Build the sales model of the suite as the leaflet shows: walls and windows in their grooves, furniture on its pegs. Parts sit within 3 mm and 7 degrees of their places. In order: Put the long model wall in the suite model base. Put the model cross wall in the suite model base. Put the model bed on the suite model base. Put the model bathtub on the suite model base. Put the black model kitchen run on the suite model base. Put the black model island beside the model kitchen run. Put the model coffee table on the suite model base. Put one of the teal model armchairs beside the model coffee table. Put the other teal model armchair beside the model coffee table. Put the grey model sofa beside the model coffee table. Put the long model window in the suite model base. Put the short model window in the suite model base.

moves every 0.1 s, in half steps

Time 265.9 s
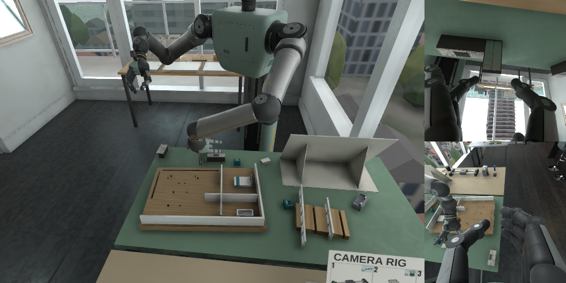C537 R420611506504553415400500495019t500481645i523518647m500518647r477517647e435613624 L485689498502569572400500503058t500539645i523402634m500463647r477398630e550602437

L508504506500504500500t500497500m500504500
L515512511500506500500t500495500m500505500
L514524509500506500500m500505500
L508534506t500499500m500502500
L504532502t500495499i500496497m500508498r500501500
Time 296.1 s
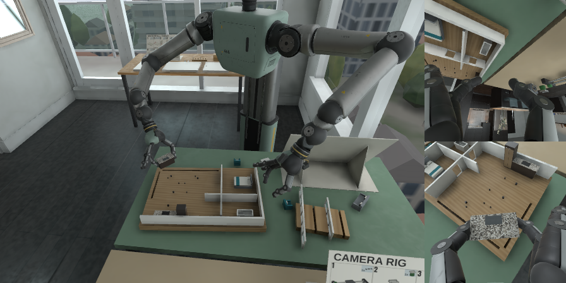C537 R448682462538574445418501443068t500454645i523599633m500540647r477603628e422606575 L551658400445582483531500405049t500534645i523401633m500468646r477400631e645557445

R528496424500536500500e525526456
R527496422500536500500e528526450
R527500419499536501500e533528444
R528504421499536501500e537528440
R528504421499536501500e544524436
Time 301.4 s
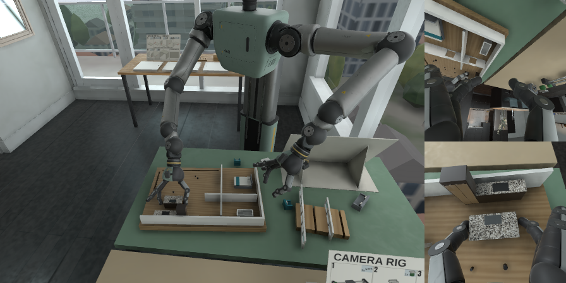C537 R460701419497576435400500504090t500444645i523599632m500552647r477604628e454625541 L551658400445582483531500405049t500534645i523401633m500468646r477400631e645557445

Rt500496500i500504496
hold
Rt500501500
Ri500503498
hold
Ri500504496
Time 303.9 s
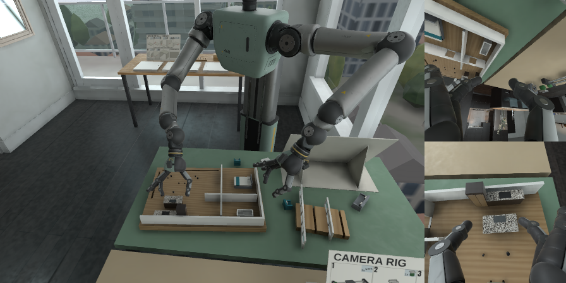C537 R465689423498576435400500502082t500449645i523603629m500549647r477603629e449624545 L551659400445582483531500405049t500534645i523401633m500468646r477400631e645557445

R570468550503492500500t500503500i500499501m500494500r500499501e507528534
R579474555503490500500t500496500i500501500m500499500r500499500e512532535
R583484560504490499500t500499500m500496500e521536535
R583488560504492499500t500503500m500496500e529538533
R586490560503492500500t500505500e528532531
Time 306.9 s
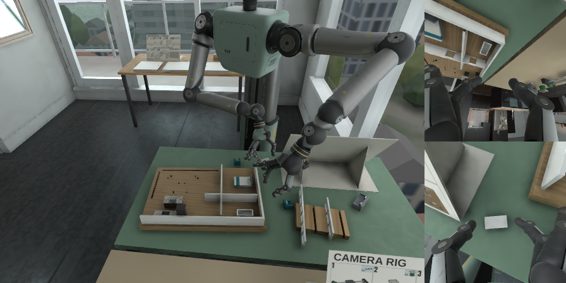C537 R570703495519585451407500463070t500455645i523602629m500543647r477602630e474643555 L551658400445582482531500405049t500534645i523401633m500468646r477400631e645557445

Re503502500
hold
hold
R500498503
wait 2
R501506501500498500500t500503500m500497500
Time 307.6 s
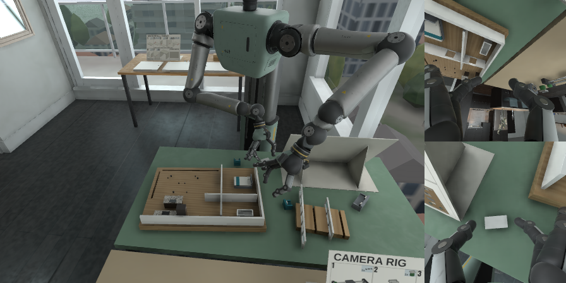C537 R570704495519585451407500463070t500455645i523602629m500543647r477602630e474643555 L551658400445582483531500405049t500534645i523401633m500468646r477400631e645557445

R500514500t500505500m500495500
R500518500
R499520501499498499500t500501500m500498500
R500516503t500505499i500498502m500492499r500499500
R500510503500500500500t500501500i500501500m500499500r500501499
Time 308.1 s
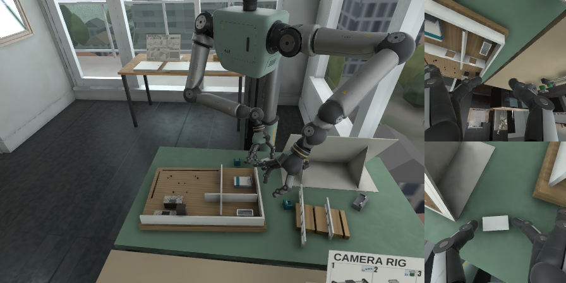C537 R570709495521585451408501462058t500460645i523602630m500536646r477600631e474643555 L551658400445582483531500405049t500534645i523401633m500468646r477400631e645557445

R500504503t500504500i500500501m500495500
Rt500501500i500500499m500502500
Rr500504497
Ri500501499m500502500
Rt500501500m500498500r500502498
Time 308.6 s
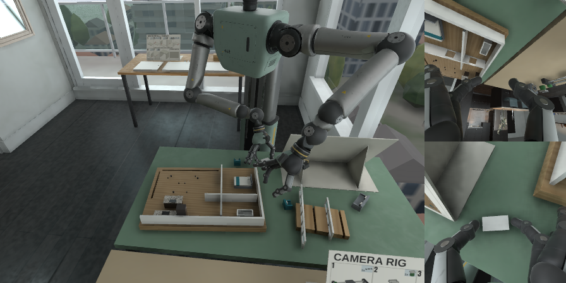C537 R570709495521585451407501462057t500462645i523602629m500537646r477602629e475643556 L551658400445582483531500405049t500534645i523401633m500468646r477400631e645557445

Rt500505500m500494500
Rt500508500m500491500
Rt500511500m500489500
Rt500503500i500499501m500496500r500499501
Rt500507499i500496504m500487497r500495504
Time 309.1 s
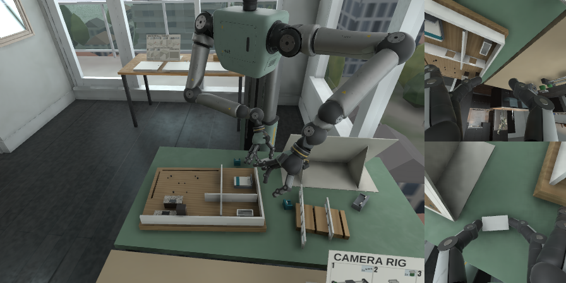C537 R570709495521585451407501462045t500468645i523602629m500530647r477603629e475643555 L551658400445582483531500405049t500534645i523401633m500468646r477400631e645557445

Rt500513497i500494505m500478493r500494505
Rt500516496i500494505m500475492r500494505
Rt500518495i500494505m500475492r500494505
Ri500494505r500494505
Ri500493505r500493505
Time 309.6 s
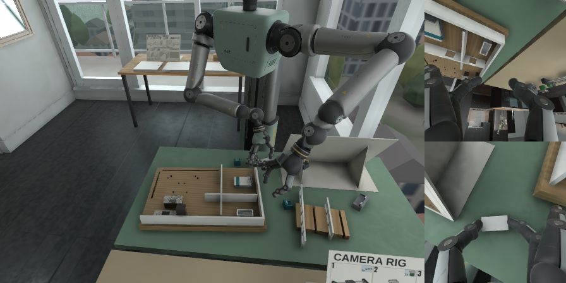C537 R570709495521585451407501462042t500468645i523594637m500528646r477594637e475643555 L551658400445582483531500405049t500534645i523401633m500468646r477400631e645557445

Rr500493504
hold
Ri500504497r500506496
Ri500507495r500509494
Ri500507495r500509493
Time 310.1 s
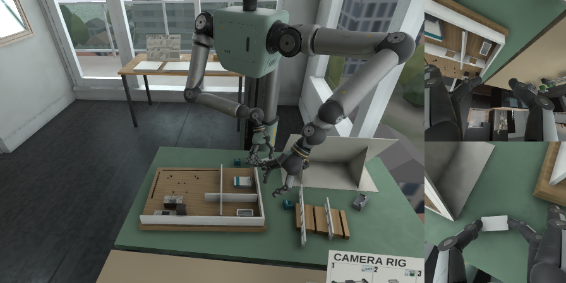C537 R570709495520585451407500462042t500469645i523594636m500528646r477597634e475643555 L551658400445582483531500405049t500534645i523401633m500468646r477400631e645557445

Ri500507495r500508493
Ri500505496r500505496
Rr500504497
Ri500503497r500503498
hold
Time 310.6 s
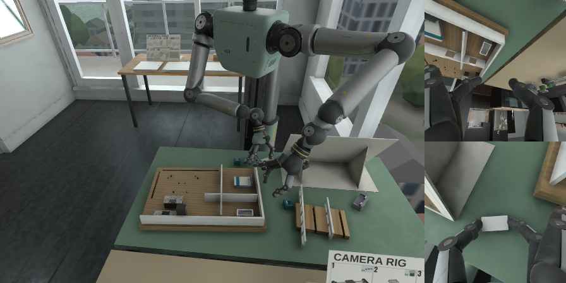C537 R570709495521585451407501462042t500469645i523599632m500528646r477602630e475643555 L551658400445582483531500405049t500534645i523401633m500468646r477400631e645557445

hold
hold
R500480503e496498496
R496460501e493498498
R481442493500502500500e485500513
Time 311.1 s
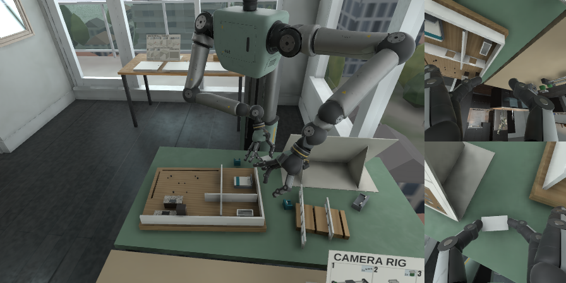C537 R569703494520585451407501462042t500469645i523599633m500528646r477603629e474643555 L551658400445582483531500405049t500534645i523401633m500468646r477400631e645557445

R461434487500506500500
R437438478500508500500
R419448470500508500500
R410458466500510500500
R406466464499512501500e494510556
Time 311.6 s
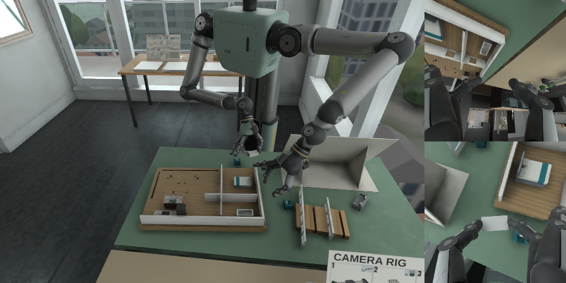C537 R549689486517585450405501470042t500469645i523599633m500528646r477603629e468645569 L551658400445582483531500405049t500534645i523401633m500468646r477400631e645557445

R406474464499512501500e503510548
R401478462500512500500e517512546
R403482464500512500500e528514540
R401484462499512501500e533512527
R401488462499512501500e533512513
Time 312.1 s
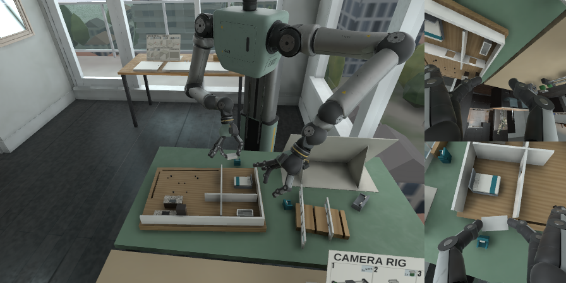C537 R525684476512585448402501479042t500469645i523599633m500528646r477603629e474649582 L551659400445582483531500405049t500534645i523401633m500468646r477400631e645557445

R401490462500512500500e530508497
R399492462500512500500
R400494461499514501500
R400498461500514503500
R399500462501512501500e488494465
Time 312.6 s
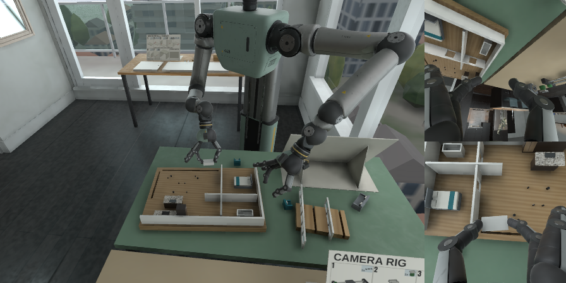C537 R494684464505585448400501492042t500469645i523599633m500528646r477603629e479650578 L551658400445582483531500405049t500534645i523401633m500468646r477400631e645557445

R400504464500512500500e475490466
R401508462499512501500e466486469
R406514464499512501500e462484473
R415522469500510500500e459484475
R439530480500508500500
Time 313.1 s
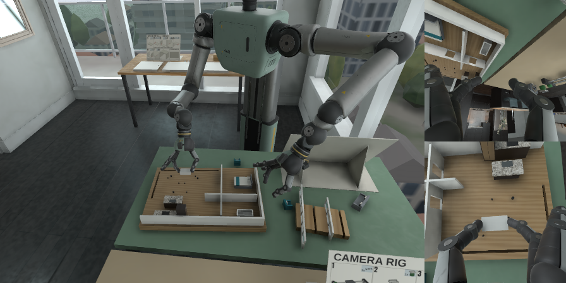C537 R469689453500585448400501502042t500469645i523599633m500528646r477603629e470646570 L551659400445582483531500405049t500534645i523401633m500468646r477400631e645557445

R460534488499506501500
R483530496 L501496504
R494526503
R501518504
R501514504
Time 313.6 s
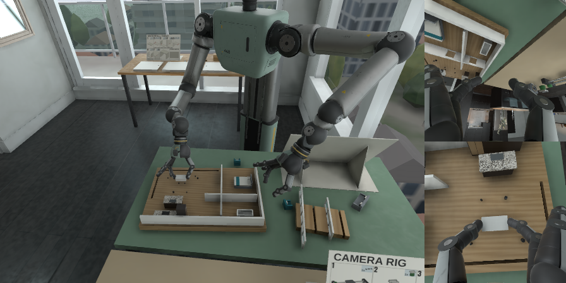C537 R466696452498585447400500504042t500469645i523599633m500528646r477603629e466645570 L551658400445582483531500405049t500534645i523401633m500468646r477400631e645557445

R500510503
R500506503
hold
hold
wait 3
R499502501
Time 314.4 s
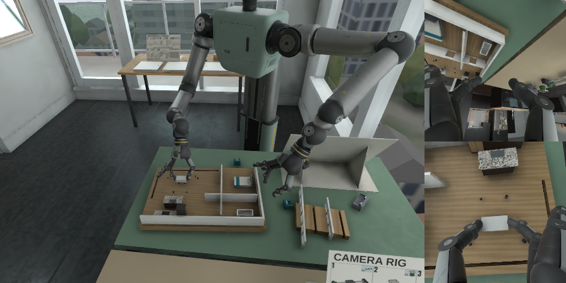C537 R466698452498585447400500504042t500469645i523599633m500528646r477603629e466645571 L551658400445582483531500405049t500534645i523401633m500468646r477400631e645557445

R499506499499498499500
R499506499
R500506500
R501506501
R500508503
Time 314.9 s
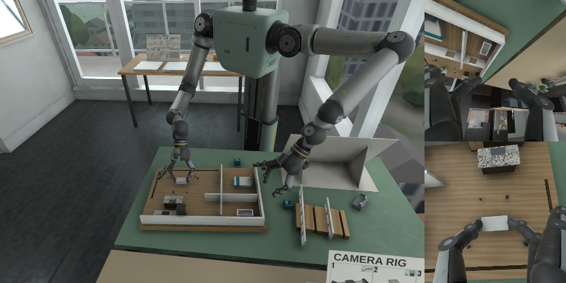C537 R466700451499585447400501503042t500469645i523599633m500528646r477603629e466645570 L551658400445582483531500405049t500534645i523401633m500468646r477400631e645557445

R500510503
R500510503
R500508503
R498506504
R500504503
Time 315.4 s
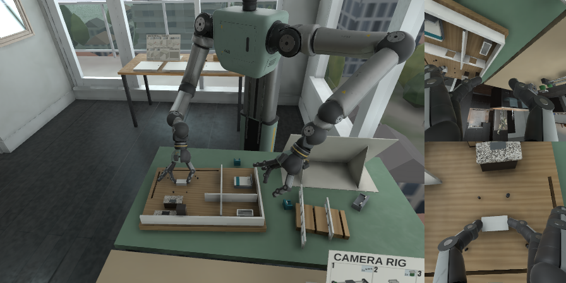C537 R466702451499585447400501503042t500469645i523599633m500528646r477603629e466645570 L551658400445582483531500405049t500534645i523401633m500468646r477400631e645557445

hold
hold
hold
Rt500509498i500502499m500487497r500499501
Rt500501500i500501500m500499500r500501500
Rt500499500m500501500
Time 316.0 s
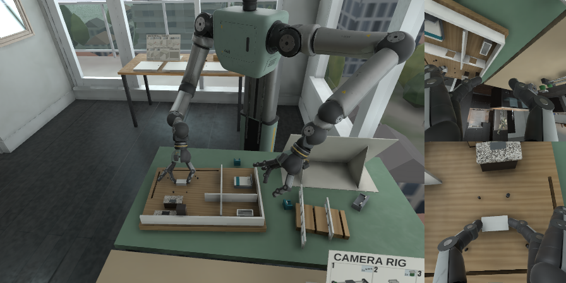C537 R466702451499585447400501503043t500468645i523600632m500529646r477603629e466645570 L551658400445582483531500405049t500534645i523401633m500468646r477400631e645557445

hold
Rt500499500i500499501m500501500r500501499
Rt500499500
Rt500495500m500505500
Rt500494500i500502498m500506500r500501499
Rt500494500i500503497m500507500
Rt500495500i500503497
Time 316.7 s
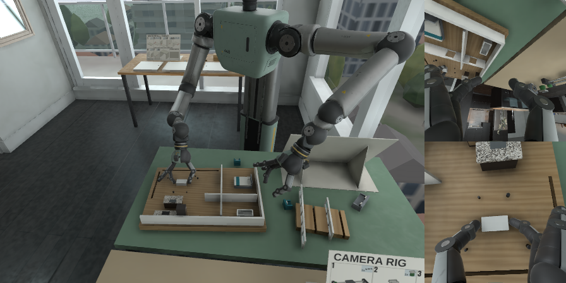C537 R466703451499585447400501503054t500463645i523598633m500534646r477603629e466645570 L551658400445582483531500405049t500534645i523401633m500468646r477400631e645557445

Rt500496500i500504496m500505500
Ri500504496m500504501r500500499
R498500504499500499500t500500501m500502501
Rt500504500m500495500r500500499
R500494503t500510499i500502499m500486498r500499500
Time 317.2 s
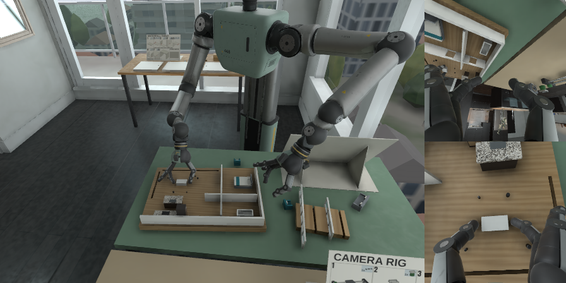C537 R466703452499584446400501503058t500460645i523598633m500536646r477599632e466645571 L551658400445582483531500405049t500534645i523401633m500468646r477400631e645557445

R500486503500500500500t500516497i500499501m500477495r500497502
R500476500t500499500i500504496m500503501r500504496
R501474501i500504496m500509502r500509492
R500478503m500510501r500510491
R500488503m500505500e493496495
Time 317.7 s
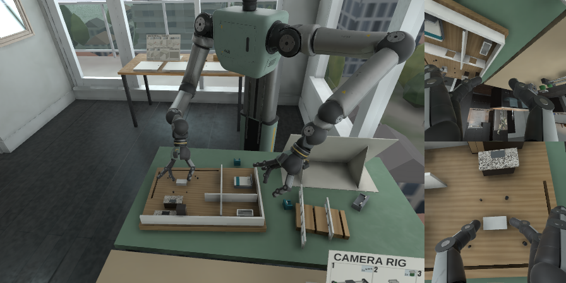C537 R466698452499584446400501503052t500464645i523599633m500534647r477598633e467645571 L551658400445582483531500405049t500534645i523401633m500468646r477400631e645557445

Rt500499500m500501499r500504496
Rm500499500
hold
R500488503 L508500509499502499500t500503500m500497500
R500470503 L522504518500506497500
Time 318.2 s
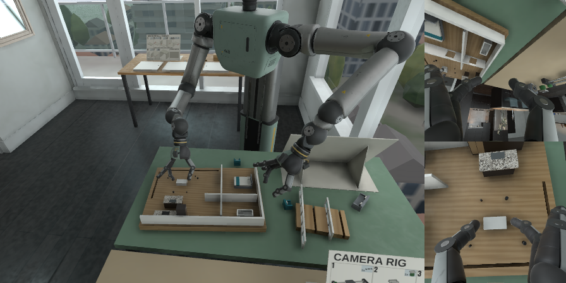C537 R466697452499585447400501503056t500463645i523598633m500536647r477600632e466645570 L551658400445582483531500405049t500534645i523401633m500468646r477400631e645556445

R498448507497502497500 L535512530502510496500
R496428514496502493500 L550522541503514492500
R491420529492506488500e524508503 L561534550502516490500
R479420548487510482500e522510518 L567544553501518489500
R465428566485514481500 L567558553503518489500
